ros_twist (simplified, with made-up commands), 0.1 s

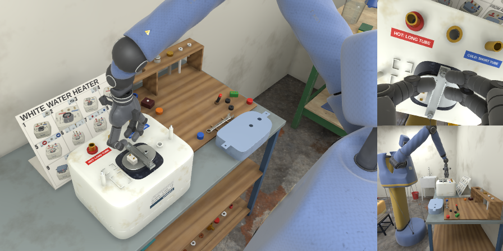R 666 98 258, -1 -2 -100, 29 -96 1, 13, tips 0 -19 158, 15 17 160, -15 17 160. Base. Camera -12 527 1113, 50 -52 -70, -67 -74 7

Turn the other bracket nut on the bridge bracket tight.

twist: {linear: {x: 0.027, y: 0.000, z: -0.012}, angular: {x: -0.03, y: 0.01, z: 0.98}}
gripper: {position: 0.013}
thumb: {thumb_x: 0.000, thumb_y: 0.000, thumb_z: 0.000}
index: {index_x: 0.000, index_y: 0.000, index_z: 0.000}
middle: {middle_x: 0.000, middle_y: 0.000, middle_z: 0.000}
cmd_vel: {linear: {x: 0.000, y: 0.000}, angular: {z: 0.00}}
